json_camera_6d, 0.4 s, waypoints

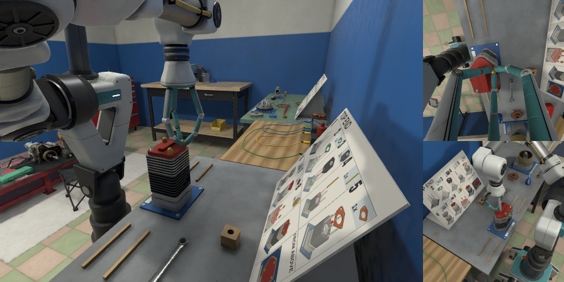R -79 1 577, 1 93 36, 46 31 -83, 6, tips 0 -10 199, 9 2 199, -6 6 198. Camera 392, -2 -93 -36
{"arm": {"position": [-0.079, 0.001, 0.577], "rotation": [0.888, -0.172, 0.426, 0.460, 0.313, -0.831], "gripper": 0.006, "thumb": [0.000, -0.010, 0.199], "index": [0.009, 0.002, 0.199], "middle": [-0.006, 0.006, 0.198]}}

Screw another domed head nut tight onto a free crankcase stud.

{"arm": {"position": [-0.079, 0.002, 0.573], "rotation": [0.900, 0.144, -0.411, -0.435, 0.324, -0.840], "gripper": 0.009, "thumb": [0.000, 0.006, 0.193], "index": [-0.013, -0.007, 0.189], "middle": [0.011, -0.006, 0.190]}}
